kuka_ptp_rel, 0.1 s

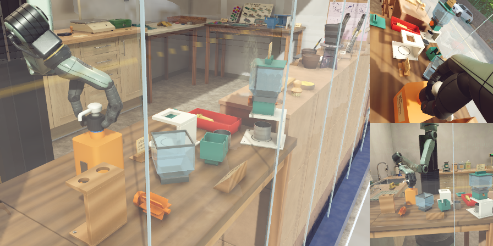R joints 51 22 98 40 -112 -70, 482 -298 168, 0 -1 -100, 79 61 0, 35, tips 20 29 149, 27 83 150, 5 83 150, -16 77 145. Torso joints 821. Camera 1003 -984 490, -35 86 -37, 92 38 1

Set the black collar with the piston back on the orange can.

PTP_REL {A1 -0.07, A2 -0.14, A3 -0.36, A4 -0.15, A5 0.41, A6 -0.29}
GRIP(19.9)
